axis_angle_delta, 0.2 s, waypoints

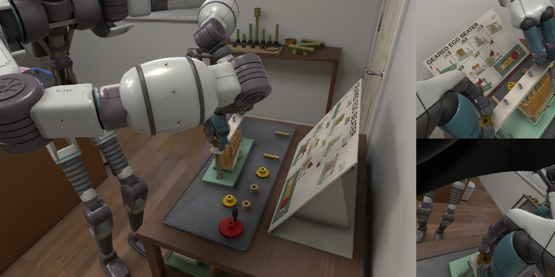R 639 103 155, -4 1 -100, -90 44 4, 18, tips 21 39 153, 33 78 154, 9 75 154. L 560 298 155, 4 1 -100, -100 -2 -4, 17, tips 22 -38 153, 33 -75 154, 8 -75 155. Base. Camera 1102 -402 605, -59 60 -54, 74 67 -6

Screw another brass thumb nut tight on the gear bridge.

right position: -0.1 0.0 0.0; rotation: 0.03 0.00 -1.00 18.6; gripper: 0.3; thumb: 0.2 1.5 -0.5; index: -0.1 -0.7 -0.2; middle: -0.1 -0.6 -0.2
left position: 0.0 0.0 0.1; rotation: -0.04 -0.02 -1.00 18.6; gripper: 0.2; thumb: 0.1 -1.5 -0.5; index: -0.1 0.7 -0.2; middle: 0.0 0.8 -0.3
base: 0.0 0.0 0.0
